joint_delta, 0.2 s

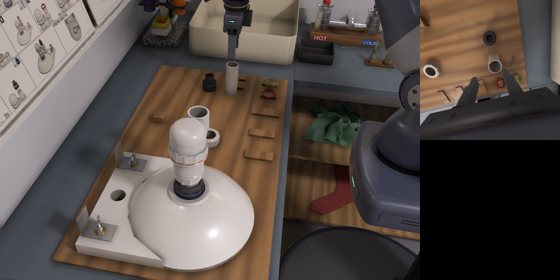R joints 32 46 69 0 65 -33, 513 -280 928, 0 0 -100, 2 -100 0, 52. Torso joints 490. Base. Camera 369 777 1494, 14 -75 -65, -98 -21 2

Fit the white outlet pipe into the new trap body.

R512531495498470489500 B500500500
